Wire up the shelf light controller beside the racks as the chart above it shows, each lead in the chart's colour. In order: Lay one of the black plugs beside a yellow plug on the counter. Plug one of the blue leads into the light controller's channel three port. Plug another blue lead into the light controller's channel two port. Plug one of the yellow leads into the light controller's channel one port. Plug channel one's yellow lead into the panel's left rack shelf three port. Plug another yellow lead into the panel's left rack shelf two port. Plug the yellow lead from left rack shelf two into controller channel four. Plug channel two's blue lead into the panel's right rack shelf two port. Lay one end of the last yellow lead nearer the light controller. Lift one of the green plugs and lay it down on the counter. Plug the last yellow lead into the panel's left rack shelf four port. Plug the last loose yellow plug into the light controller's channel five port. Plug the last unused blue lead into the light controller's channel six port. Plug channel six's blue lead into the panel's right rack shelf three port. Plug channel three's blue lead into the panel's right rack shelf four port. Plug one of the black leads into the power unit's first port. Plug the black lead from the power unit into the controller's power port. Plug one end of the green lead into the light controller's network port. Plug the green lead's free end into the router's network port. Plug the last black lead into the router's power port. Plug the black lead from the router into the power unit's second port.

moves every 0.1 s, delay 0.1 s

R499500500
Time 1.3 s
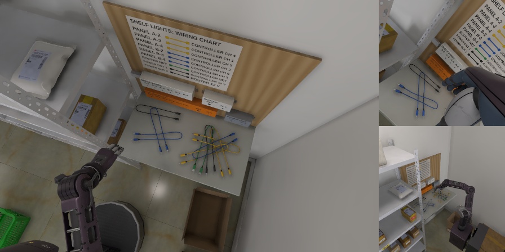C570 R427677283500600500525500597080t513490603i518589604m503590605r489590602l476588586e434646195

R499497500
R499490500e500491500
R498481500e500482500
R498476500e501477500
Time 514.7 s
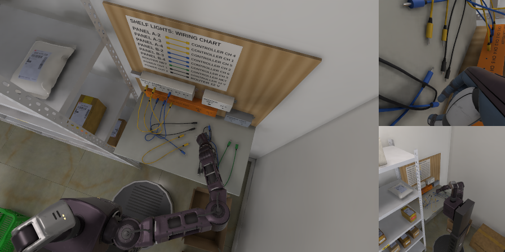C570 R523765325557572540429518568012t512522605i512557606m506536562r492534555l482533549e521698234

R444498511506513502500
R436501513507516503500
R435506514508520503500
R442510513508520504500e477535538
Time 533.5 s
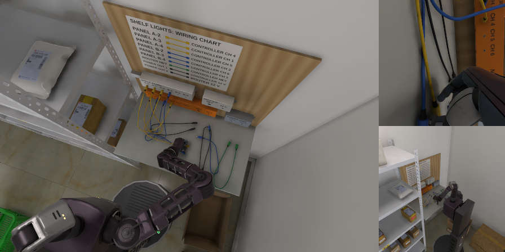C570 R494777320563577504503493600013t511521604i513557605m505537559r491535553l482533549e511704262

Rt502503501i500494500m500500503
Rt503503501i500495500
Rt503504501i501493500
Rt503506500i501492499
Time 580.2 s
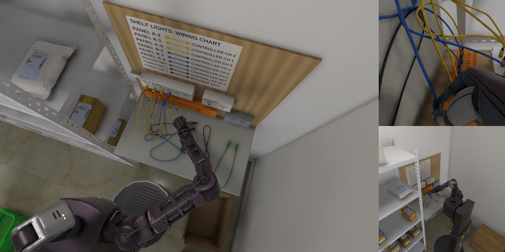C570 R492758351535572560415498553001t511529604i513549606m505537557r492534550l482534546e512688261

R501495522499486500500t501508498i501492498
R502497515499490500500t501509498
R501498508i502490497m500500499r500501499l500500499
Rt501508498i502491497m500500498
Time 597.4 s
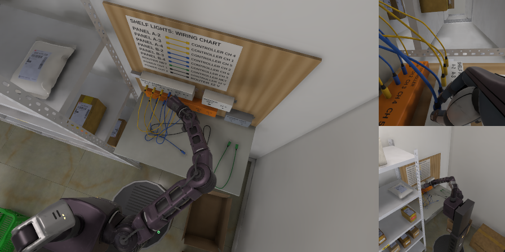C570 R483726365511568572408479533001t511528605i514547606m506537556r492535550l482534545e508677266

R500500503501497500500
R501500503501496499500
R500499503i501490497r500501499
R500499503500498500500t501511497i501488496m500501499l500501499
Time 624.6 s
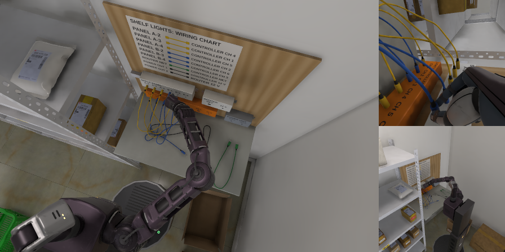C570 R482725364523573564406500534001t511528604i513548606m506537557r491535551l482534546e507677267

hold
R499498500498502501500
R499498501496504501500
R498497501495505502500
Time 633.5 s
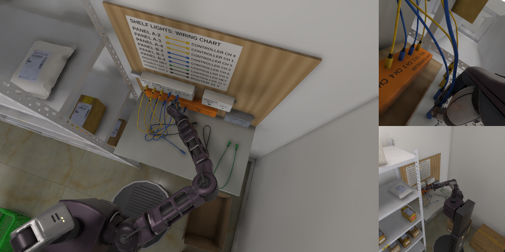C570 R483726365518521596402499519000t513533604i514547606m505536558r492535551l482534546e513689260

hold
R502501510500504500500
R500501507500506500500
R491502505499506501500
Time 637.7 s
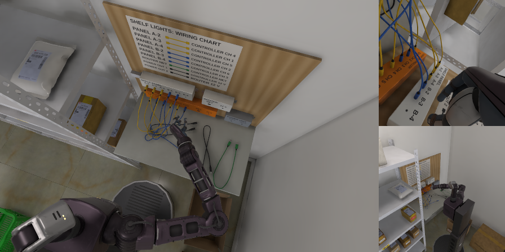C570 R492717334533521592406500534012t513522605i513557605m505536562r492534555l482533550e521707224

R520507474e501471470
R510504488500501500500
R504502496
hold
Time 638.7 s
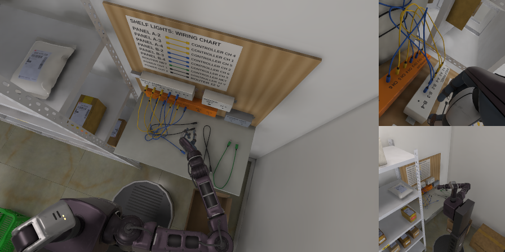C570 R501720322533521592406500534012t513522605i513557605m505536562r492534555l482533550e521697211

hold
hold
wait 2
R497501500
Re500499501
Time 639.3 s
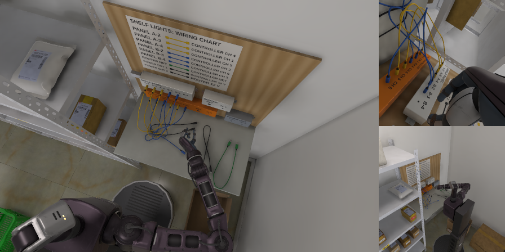C570 R500720323533521592406500534012t513522605i513557605m505536562r492534555l482533550e521697212

hold
R498500500e499495500
Re500495500
Re499493501
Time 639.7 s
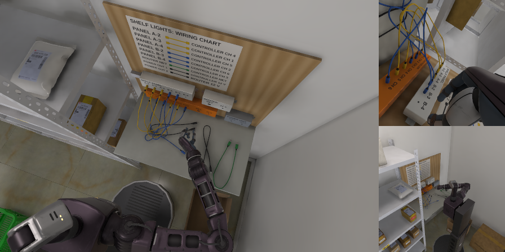C570 R500720323533521592406500534012t513522605i513557605m505536562r492534555l482533550e521697212

hold
Re499492501
Re499492501
Re499491501
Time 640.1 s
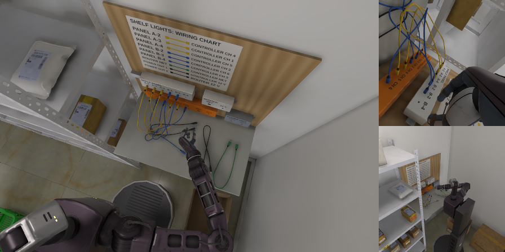C570 R500720323533521592406500534012t513522605i513557605m505536562r492534555l482533550e521695212

Re499491501
Re499491501
Re499491501
Re499491501
Re499491501
Re499491501
Re499491501
Re499491501
Re499491501
Re499491501
R498501500e499495501
R498500500e500492501
hold
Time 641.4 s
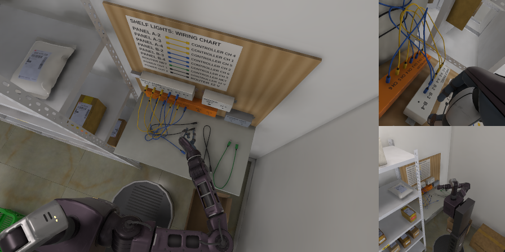C570 R500720323533521592406500534012t513522605i513557605m505536562r492534555l482533550e521695212

hold
hold
hold
R498500500
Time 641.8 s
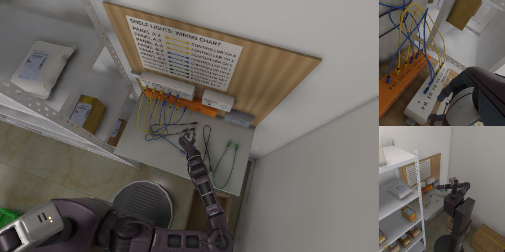C570 R500720323533521592406500534012t513522605i513557605m505536562r492534555l482533550e520693212

hold
Re500497500
hold
R498500500e499493501
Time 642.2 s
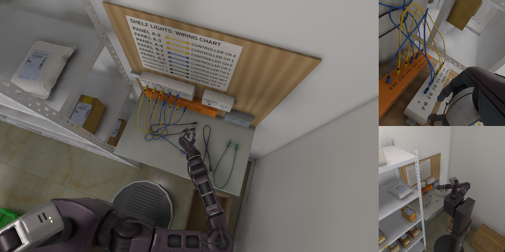C570 R500720323533521592406500534012t513522605i513557605m505536562r492534555l482533550e520694212

R498501500e499494501
Re499490502
Re499491502
Re499489502
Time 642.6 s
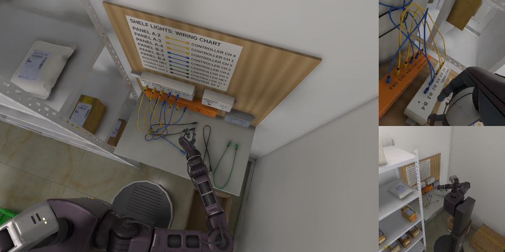C570 R500720323533521592406500534012t513522605i513557605m505536562r492534555l482533550e520691213

Re498489503
R499500500e498487503
Re498486504
Re498487504
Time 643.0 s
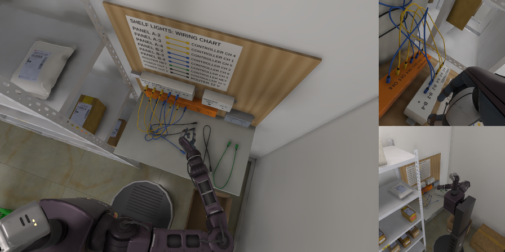C570 R500720323533521592406500534012t513522605i513557605m505536562r492534555l482533550e519687214

Re498488504
Re497489504
Re497488504
Re497487505
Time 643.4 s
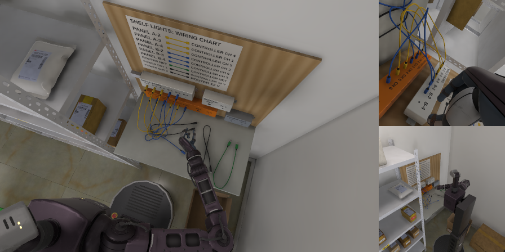C570 R500720323533521592406500534012t513522605i513557605m505536562r492534555l482533550e518682216

Re497487505
Re496488505
Re496488505
Re496488506
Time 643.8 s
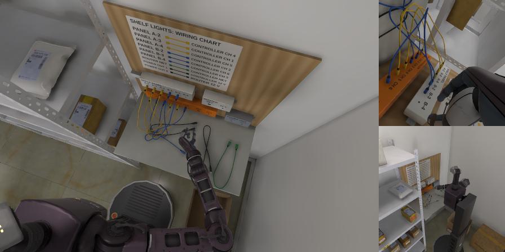C570 R500720323533521592406500534012t513522605i513557605m505536562r492534555l482533550e517677218

Re496488506
R498499500e496489505
Re497491504
Re498494503
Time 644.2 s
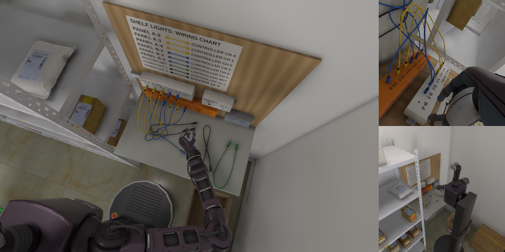C570 R500720323533521592406500534012t513522605i513557605m505536562r492534555l482533550e515673220

R499499500e499495502
Re499496501
hold
hold
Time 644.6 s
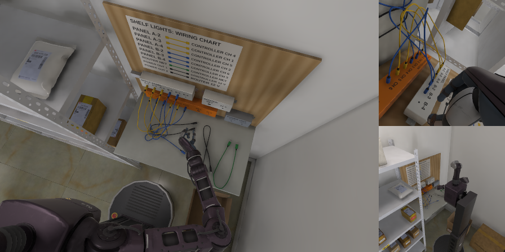C570 R500720323533521592406500534012t513522605i513557605m505536562r492534555l482533550e515671221

hold
R498499499500505502500
R497500498499510503500
R495502497499513504500
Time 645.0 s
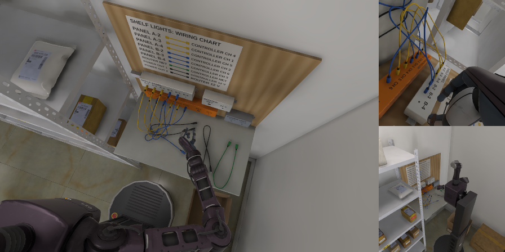C570 R500720323535521591407499536012t513522605i513557605m505536562r492534555l482533550e514671221

R494503497499513504500e482527482
R494504497499514505500e477531481
R495504496499515505500e476529484
R493509495498520507500e484519494
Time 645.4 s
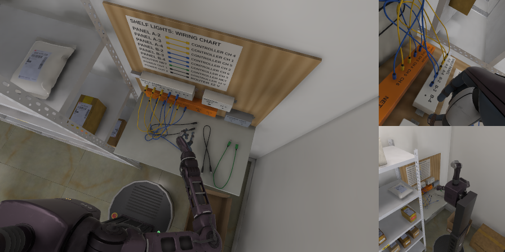C570 R499722322549525583415494552012t513522605i513557605m505536562r492534555l482533550e507682214

R492515494497524508500e489513505
R491523494496527508500e485518509
R491526494497528509500e476526509
R490528494497528509500
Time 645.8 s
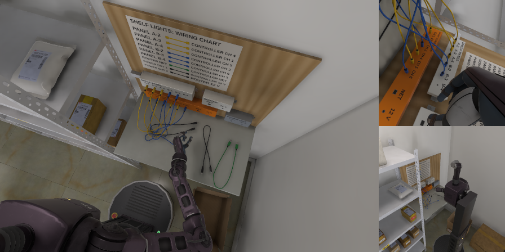C570 R497728319569534564436488576012t513522605i513557605m505536562r492534555l482533550e501690214

R490529494497528509500
R490531494497528509500
R491532495497528509500
R492533496497528509500
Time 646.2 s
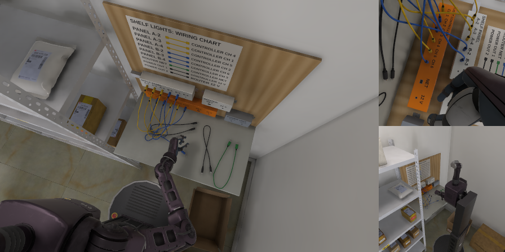C570 R494740315582546533470485594012t513522605i513557605m505536562r492534555l482533550e487702219

R493533497497528509500
R493532497498527509500
R494530498498527509500
R495529499498528510500
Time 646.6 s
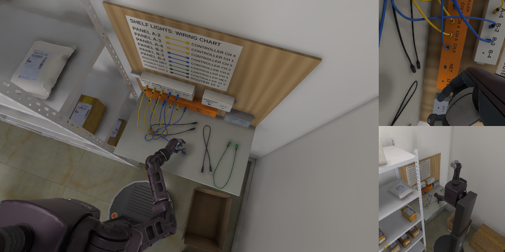C570 R492753313582557500509487599012t513522605i513557605m505536562r492534555l482533550e470710227

R496527500497528510500
R497525500497527509500
R498521500497525509500
R498514501498520507500
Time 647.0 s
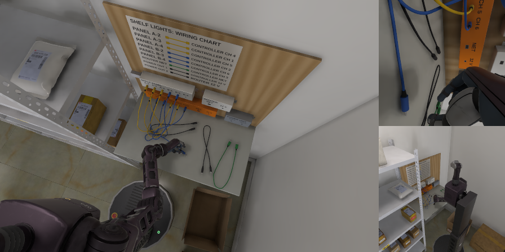C570 R490765311567567468547494588012t513522605i513557605m505536562r492534555l482533550e457711242

R498508501499514505500
R499503500499507502500
hold
hold
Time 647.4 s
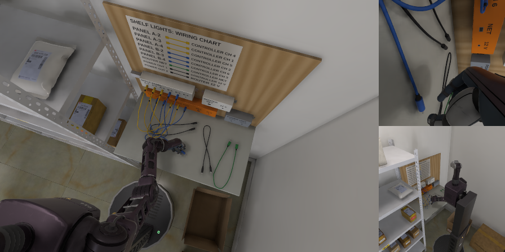C570 R489770311554571454565500576012t513522605i513557605m505536562r492534555l482533550e453708252

hold
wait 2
R501500500
hold
hold
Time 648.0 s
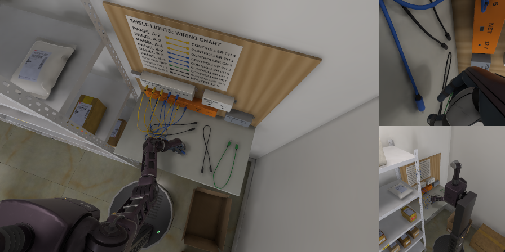C570 R490770311554570454565500576012t513522605i513557605m505536562r492534555l482533550e453708252

hold
R498507501504500498500
R496514502506501496500
R496516502505501496500
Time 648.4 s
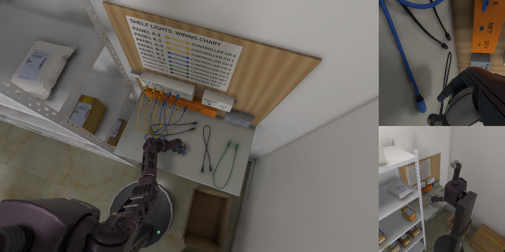C570 R490772311555571456565497576012t513522605i513557605m505536562r492534555l482533550e453708252

R497513502
R499510500
R499507500
R499504499e503497504
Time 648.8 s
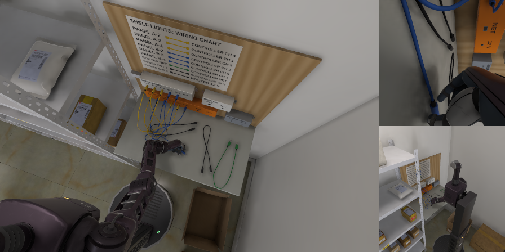C570 R489777311557570457565493575012t513522605i513557605m505536562r492534555l482533550e451705258

Re503498502
hold
Rt502499500
Rt503499500
hold
R499502500t504499500
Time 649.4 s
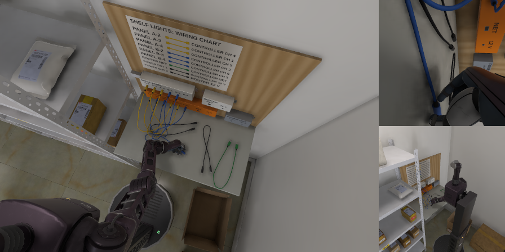C570 R489777311557571457565493575012t511522604i513557605m505536562r492534555l482533550e451705259

R499503500t502504500i499496500
hold
Ri500495500
Rt504504501i501494500
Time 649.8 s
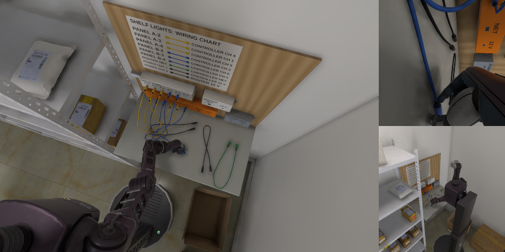C570 R489777312557571457565493575010t509524604i512556606m505536562r492534555l482533550e451704260

Rt503505501i501493500
Rt503505500i501492499
Rt503507499i501491499
Rt503508500i501490499
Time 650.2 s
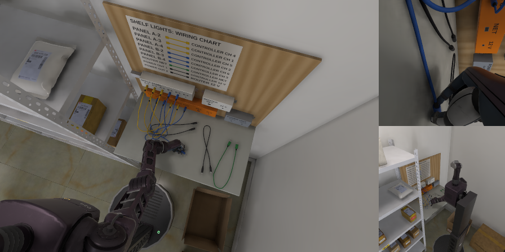C570 R489777312557571458565493575004t510527605i513552606m505536562r492534555l482533550e451704260

hold
Rt502502499i501492498
R500502498t503506497i502488496m500500499r500500498l501500499
Rt504508496i502487495m500500497l501500498
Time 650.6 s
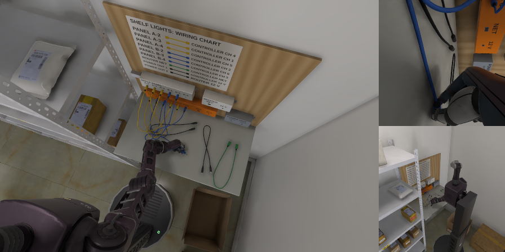C570 R489777312557571458565493575001t510530605i513550607m505536562r492534555l482533550e451704260

R499501498i502490496r500500497
R499498498i502492497m500500497l501500498
R499497498i501493497m500500497r500500498l500500498
hold
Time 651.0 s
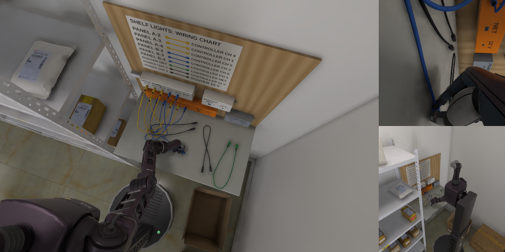C570 R489777312557571458565493575002t511527605i514546606m505536558r492534552l483533547e451704259

Rt502509498i500496498m500500497r500500498l500500498
Rt502508498i500497498m500501498l500501499
Rm500501500r499501499
hold
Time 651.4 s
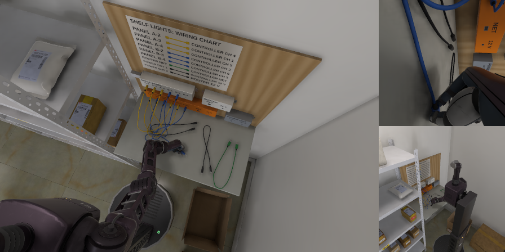C570 R489777311556571457565493575002t511526605i514546606m505537555r492534550l482533545e452705258

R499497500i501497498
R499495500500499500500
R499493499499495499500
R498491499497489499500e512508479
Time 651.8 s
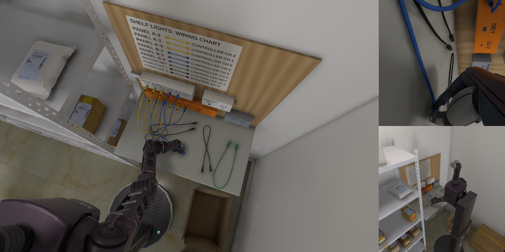C570 R489775311557571458565493576003t511526605i514546606m505537556r491534550l482534545e452705257

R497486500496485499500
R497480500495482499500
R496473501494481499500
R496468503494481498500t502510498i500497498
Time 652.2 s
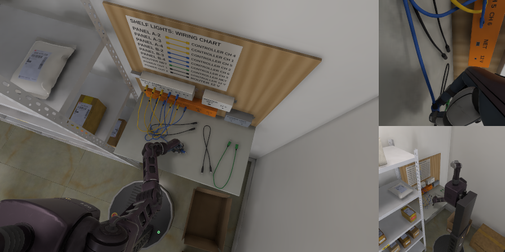C570 R489769312566568467547497588003t512526605i514546606m505537556r491534550l482534545e457709247

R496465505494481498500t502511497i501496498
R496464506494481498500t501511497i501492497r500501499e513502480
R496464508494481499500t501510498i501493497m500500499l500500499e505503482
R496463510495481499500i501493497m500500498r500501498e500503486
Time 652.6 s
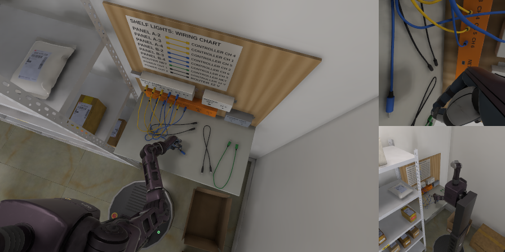C570 R487755314574564480522505597000t512532604i515540605m505537556r491535550l482534545e465710237

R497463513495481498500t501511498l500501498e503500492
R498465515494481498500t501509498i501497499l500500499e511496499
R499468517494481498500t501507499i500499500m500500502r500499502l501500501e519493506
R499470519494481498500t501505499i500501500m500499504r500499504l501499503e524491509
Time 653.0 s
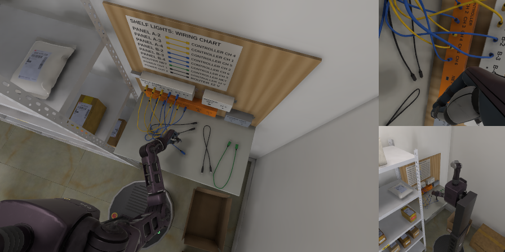C570 R487741320578562496496512599000t512532605i515540605m505537554r491535548l482534544e466710233

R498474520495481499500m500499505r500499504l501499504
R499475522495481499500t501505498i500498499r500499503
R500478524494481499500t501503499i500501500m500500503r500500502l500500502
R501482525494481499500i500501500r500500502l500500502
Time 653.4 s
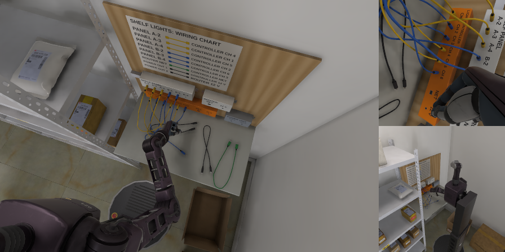C570 R487730329578561512470520593000t512533605i514542605m505536559r492534553l482533548e475706238

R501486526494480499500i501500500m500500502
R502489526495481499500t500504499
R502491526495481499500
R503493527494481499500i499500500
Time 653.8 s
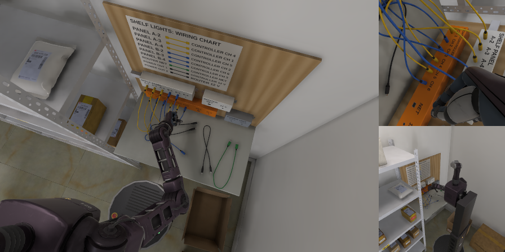C570 R488725340574561527448528581000t512533605i515542605m505536562r492534555l482533549e484699246

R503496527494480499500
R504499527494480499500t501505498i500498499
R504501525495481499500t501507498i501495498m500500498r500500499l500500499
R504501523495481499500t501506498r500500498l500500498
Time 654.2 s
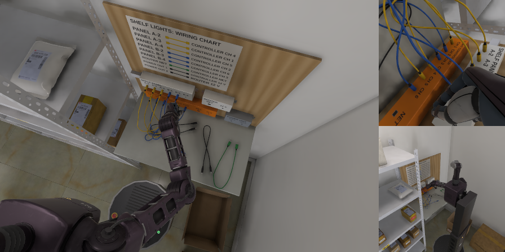C570 R490724351566563541429535561000t512534605i515542605m505536562r492534555l482533549e489691255

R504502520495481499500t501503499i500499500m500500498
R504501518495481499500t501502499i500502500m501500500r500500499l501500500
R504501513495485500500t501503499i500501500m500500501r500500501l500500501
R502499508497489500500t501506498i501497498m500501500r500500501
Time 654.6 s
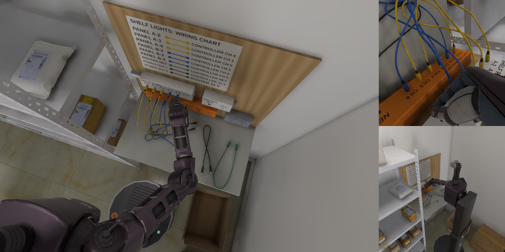C570 R492725360555565552417540538000t512533605i515542605m505536560r492534553l482533548e491683263

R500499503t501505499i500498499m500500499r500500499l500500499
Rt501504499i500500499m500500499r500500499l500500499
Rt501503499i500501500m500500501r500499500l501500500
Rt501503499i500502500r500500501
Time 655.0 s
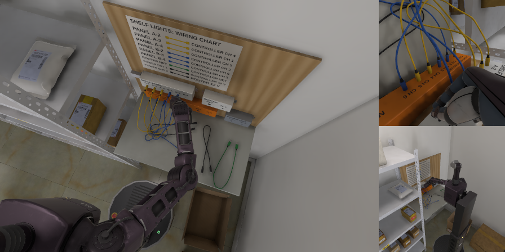C570 R492725361551567554414540532000t511533605i515541605m505537559r492534553l482533548e491681266

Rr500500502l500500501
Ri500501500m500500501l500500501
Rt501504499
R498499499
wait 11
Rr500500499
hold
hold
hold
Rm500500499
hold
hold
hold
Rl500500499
